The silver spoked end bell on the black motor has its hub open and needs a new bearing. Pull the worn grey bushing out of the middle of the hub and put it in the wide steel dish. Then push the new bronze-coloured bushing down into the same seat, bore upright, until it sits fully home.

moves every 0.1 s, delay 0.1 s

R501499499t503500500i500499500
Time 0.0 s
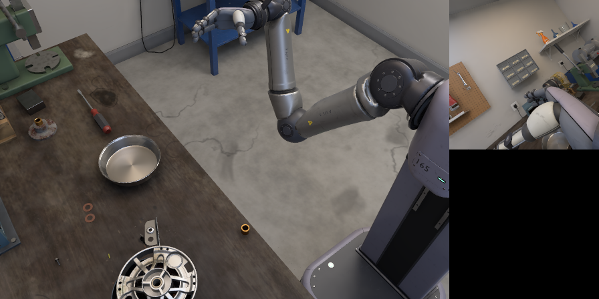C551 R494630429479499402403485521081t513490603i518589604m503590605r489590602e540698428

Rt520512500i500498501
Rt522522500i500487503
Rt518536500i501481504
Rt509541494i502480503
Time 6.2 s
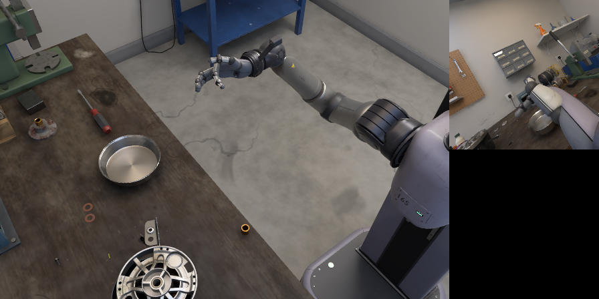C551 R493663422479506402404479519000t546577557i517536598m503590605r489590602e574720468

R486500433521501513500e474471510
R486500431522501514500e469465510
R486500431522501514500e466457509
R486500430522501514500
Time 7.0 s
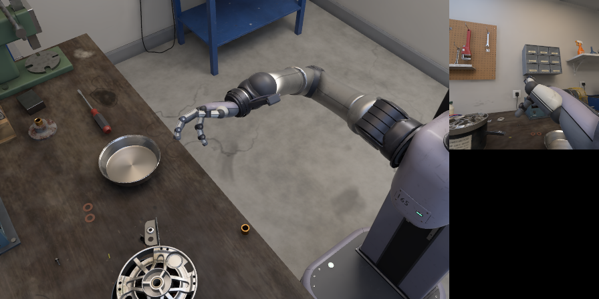C551 R483664380470542414416446503000t546577557i517536598m503590605r489590602e551694470

R486500430522501514500
R486500430522501515500
R486501430522501515500e460435454
R485502430522501515500
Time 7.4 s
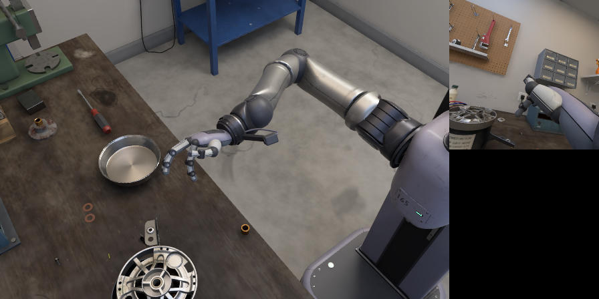C551 R479665362464554424424436491000t546577557i517536598m503590605r489590602e540678464

R485504429522501514500
R484506429522501514500
R483507431522501514500
R482512437519501512500
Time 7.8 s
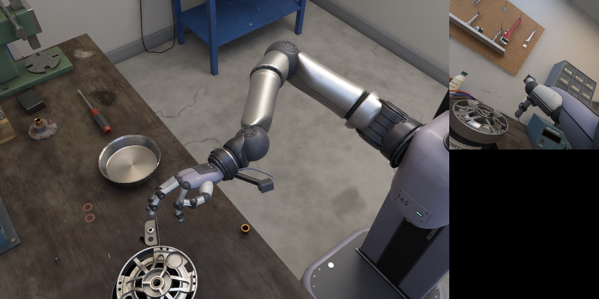C551 R474667338452565441436428473000t546577557i517536598m503590605r489590602e528657440

R481516444515501510500
R482518458
R484518472
R489513486
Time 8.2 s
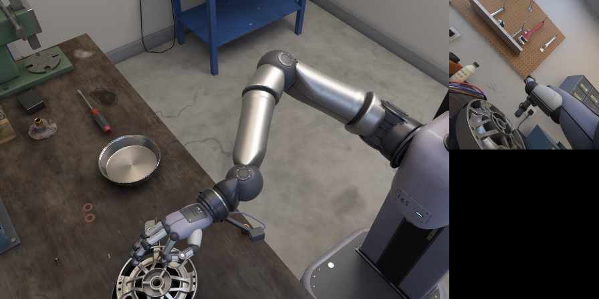C551 R468671322446568451442427463000t546577557i517536598m503590605r489590602e525653426

R494507494501500501500
hold
hold
R501500500500500500500
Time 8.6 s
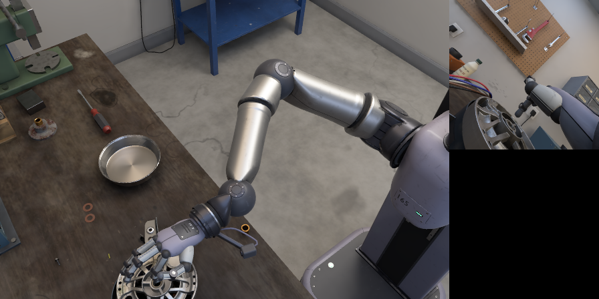C551 R465675319445568452443427462000t546577557i517536598m503590605r489590602e523654421

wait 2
R501500501
R500502501
R499504502
R499506502
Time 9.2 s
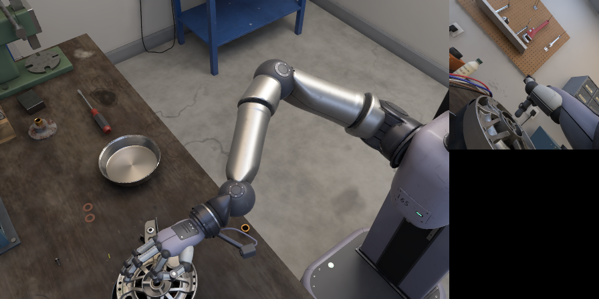C551 R465675319445568452443427462000t546577557i517536598m503590605r489590602e523654421

R500506502
R501507501
R501507500
R501507499
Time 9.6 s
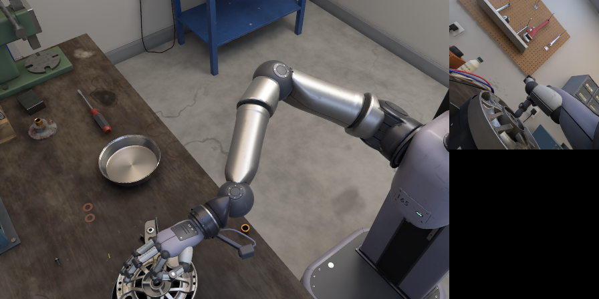C551 R465678320445568452443427462000t546577557i517536598m503590605r489590602e523656422

R501507499
R501507499
R501507500
R501507500
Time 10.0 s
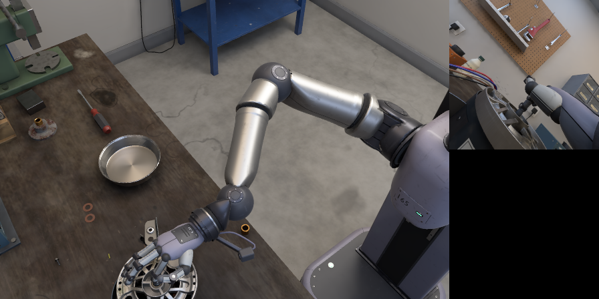C551 R465680320445568452443427462000t546577557i517536598m503590605r489590602e522657422

R501507500
R501507499501500499500
R501507499501500498500
R501507499502500498500
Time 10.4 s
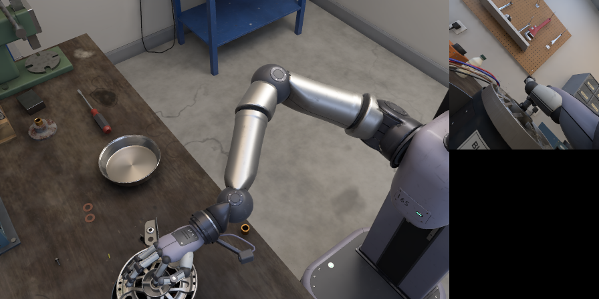C551 R464682320445569452443427462000t546577557i517536598m503590605r489590602e522658422

R502508499502500498500i499500501
R501508499502500498500
R501508499i499500501
R500506500501500498500
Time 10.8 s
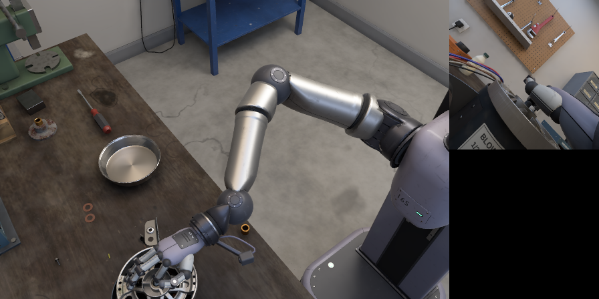C551 R465685320447571454441429460000t546577557i517536599m503590605r489590602e522658421

R500505500i500499500
R500502500i501499499
R500498500
R500495499i501499498
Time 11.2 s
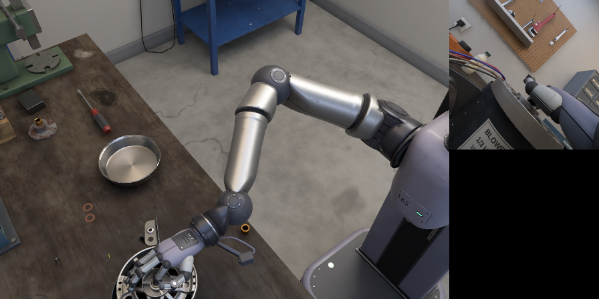C551 R465686320448572454440431460000t546577557i517536599m503590605r489590602e522658421

R501492499
R502490499i500501499
R502490500i500503501
R502489500i500504503
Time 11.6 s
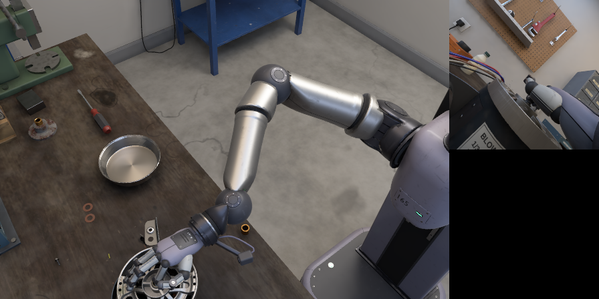C551 R465684320448572454440431460000t546577557i517536598m503590605r489590602e522657421

R501490500i499504504
R501491500
R501492499i498501502
R501491499i499497499
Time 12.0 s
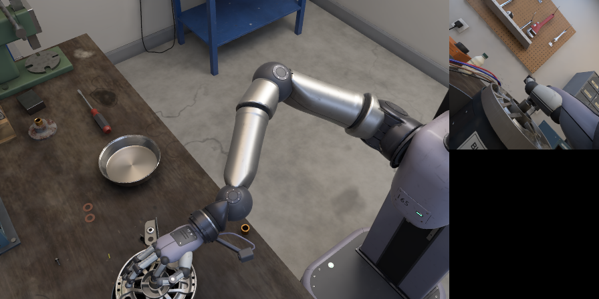C551 R465682320448572454440431460000t546577557i516539601m503590605r489590602e523656421

R501491499i500494496
R501491500i501495496
R501491500i501498497
R501491500i501500498
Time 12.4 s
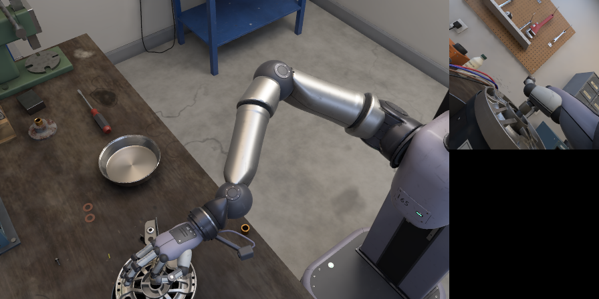C551 R464679320448572454440431460000t546577557i516534598m503590605r489590602e523654421

R502491500t500499500i501502499
R502491500i501504501
Ri502505503
Ri501504504
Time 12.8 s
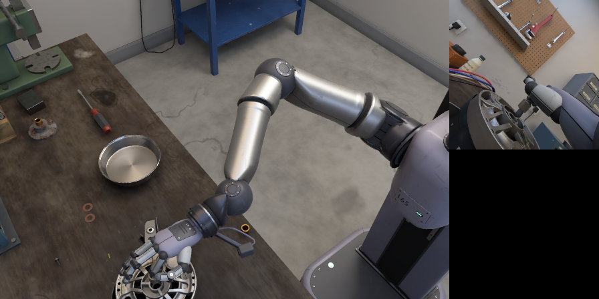C551 R465677320448572454440431460000t546576557i518538598m503590605r489590602e524653421

R501498499i500500502
Rt500501500i498496501
Ri498493499
Ri499493497
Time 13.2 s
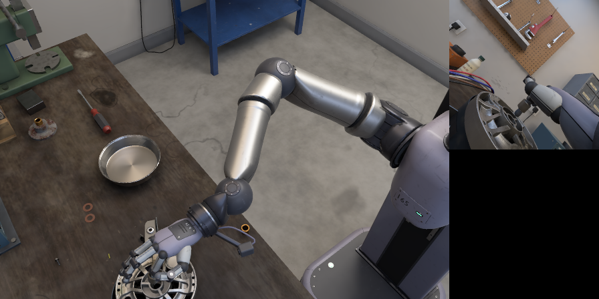C551 R465676320448572454440431460000t546576557i517537601m503590605r489590602e524653421

Ri500494496
Ri500499498
Ri500501499
hold
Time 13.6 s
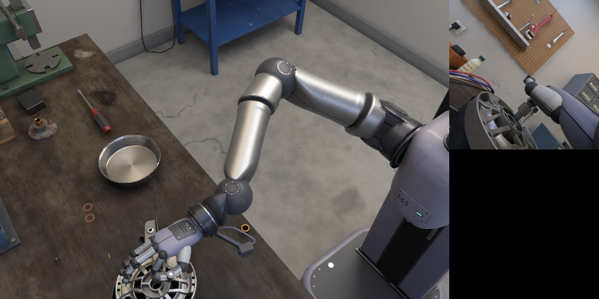C551 R465676320448572454440431460000t546577557i517531597m503590605r489590602e524653421

hold
hold
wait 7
R502499500
hold
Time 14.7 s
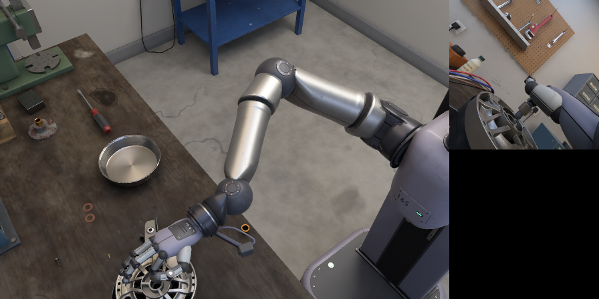C551 R465676320448572454440431460000t546577557i517532597m503590605r489590602e524653421

hold
hold
R501499500i500498497
Ri500498496
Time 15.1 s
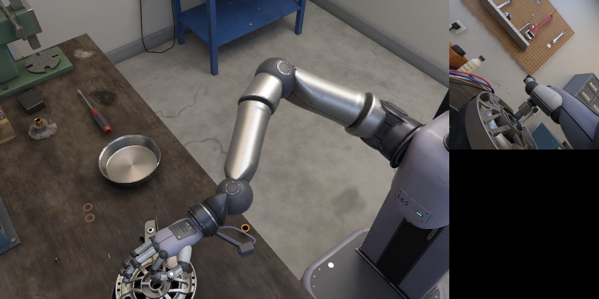C551 R465676320448572454440431460000t546577557i517532597m503590605r489590602e524653421

hold
hold
hold
hold
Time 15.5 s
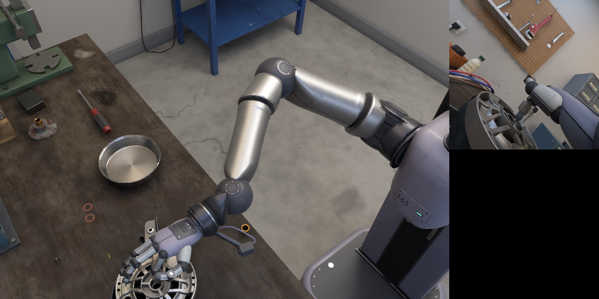C551 R465676320448572454440431460000t546577557i517530593m503590605r489590602e524653421

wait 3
R501488501
R500478504
R498470516
R495470530
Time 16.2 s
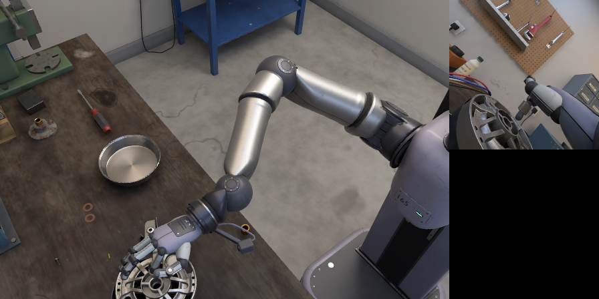C551 R464672321448572454440431460000t546577557i517530593m503590605r489590602e525651422

R490477547e510501539
R487485559e509514548
R486493565501502498500e509523551
R485498567502505496500e510525547
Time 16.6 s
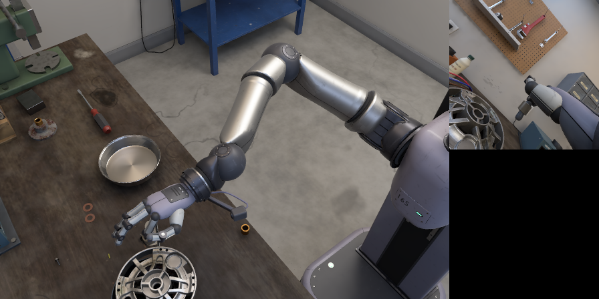C551 R460666337448572454440431460000t546577557i517530593m503590605r489590602e528653436

R485501567503509492500e510524540
R485502567504513489500e511521534
R485504567505515487500e511516528
R485507567506516486500e510514523
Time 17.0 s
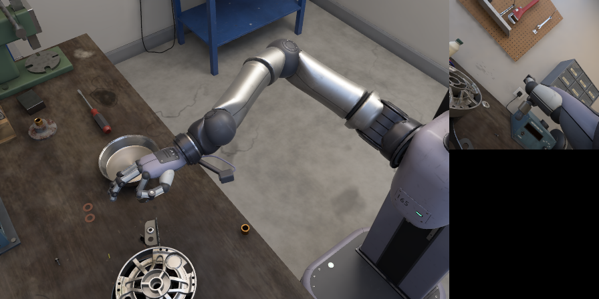C551 R455667356450577461431437464000t546577557i517530593m503590605r489590602e530658445

R484510566506516486500e509515520
R484515566506516485500e507517517
R484521564506516485500
R485527562505517485500
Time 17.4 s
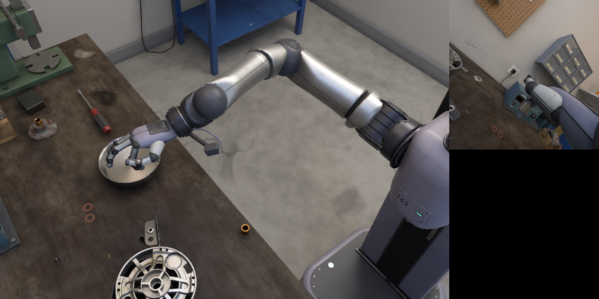C551 R450671377456586474417450474000t546577557i517530593m503590605r489590602e533663452

R486532558505517486500
R487536555505516486500
R488537548505515487500
R490536541505513489500
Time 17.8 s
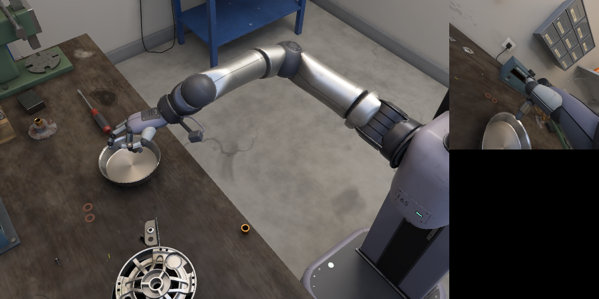C551 R445682398468594487406467489000t546577557i517530593m503590605r489590602e535668456

R492530531504511491500
R495523523503508494500
R497513513502505496500
hold
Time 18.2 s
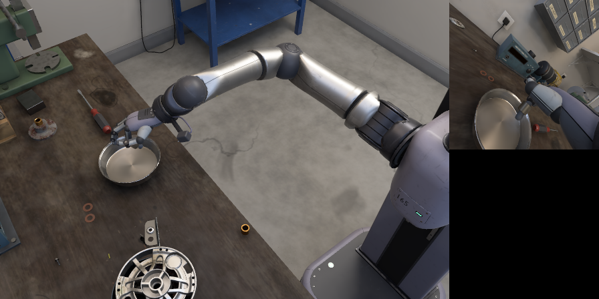C551 R443691406475597493403475497000t546577557i517530593m503590605r489590602e535670456

R500502502
hold
hold
hold
R501507499
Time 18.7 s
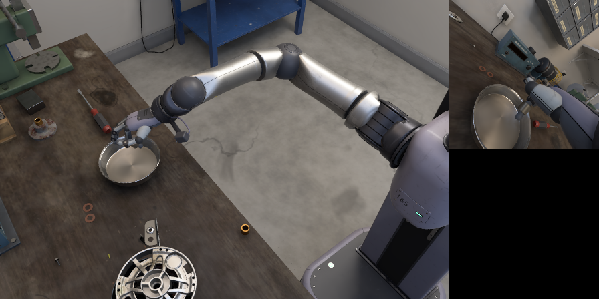C551 R443692407476597494403476498000t546577557i517530593m503590605r489590602e534670456

R501515498
R501523498
R501525498
R501522498
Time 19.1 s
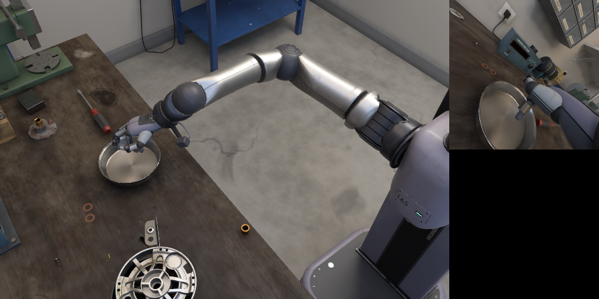C551 R443697407476597494403476498000t546577557i517530593m503590605r489590602e535671457

R502518499
R502515499
R502512499
hold
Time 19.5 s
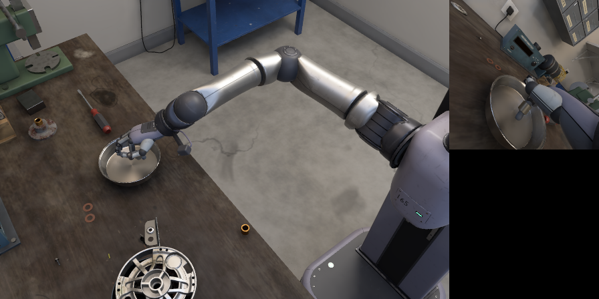C551 R443703407476597494403476498000t546577557i517530593m503590605r489590602e535673457

R501503499
hold
hold
hold
Ri500503502
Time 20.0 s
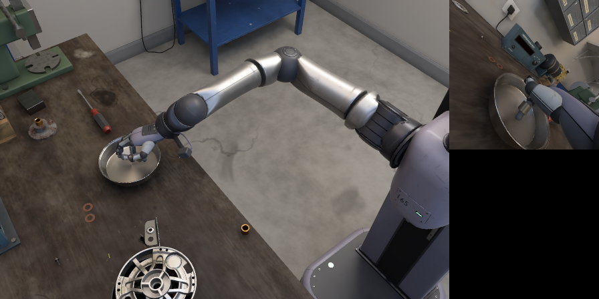C551 R443704407476597494403476498000t546577557i517530593m503590605r489590602e535673458

Rt501503502i502525511m500507499r500503499
Rt501508504i503559509m500517496r499510496
Rt500510505i504577493m500532486r497521490
Ri505565480m500531483r497523486
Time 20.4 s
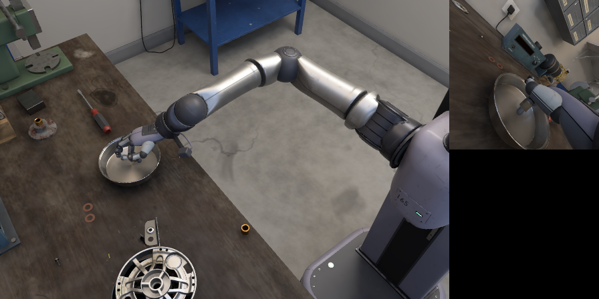C551 R443704407476597494403476498000t548579559i517553604m503596604r489593601e535673458

Ri503535481m500517489r497517489
Rm500508493r498509493
Rt499500501i500500501m500501498r499504497
Rt501493505i496484513m500483511r500494505
